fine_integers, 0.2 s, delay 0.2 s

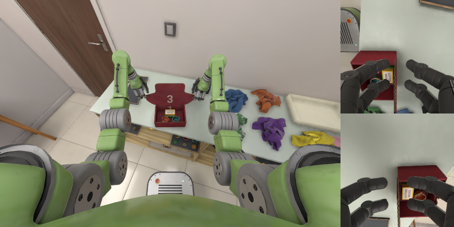R 619 -168 176, -1 26 -97, -100 0 1, 26, tips 18 -20 130, 18 22 130, -18 22 130, -18 -22 130. L 619 173 193, -1 -26 -97, 100 -1 -1, 24, tips 18 21 146, 18 -20 146, -18 -19 146, -18 20 146. Base. Head 0 57. Camera 105 0 764, 54 0 -84, 0 -100 0
61889,-16838,17602,-20819,20872,2804,2599,1799,-2042,13026,1842,2157,13012,-1842,2233,13017,-1842,-2167,13030,61931,17283,19343,20976,20782,-2844,2434,1845,2072,14602,1842,-1963,14615,-1842,-1947,14617,-1842,2029,14594,0,0,0,13,10008

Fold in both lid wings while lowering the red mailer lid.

61892,-15036,17165,-20726,20934,2794,1601,1798,-1679,13059,1842,1421,13056,-1842,1478,13060,-1842,-1431,13074,61961,15425,18785,20969,20774,-2839,1142,1845,1415,14656,1842,-1234,14686,-1842,-1186,14687,-1842,1414,14651,-1,-14,0,-4,10012
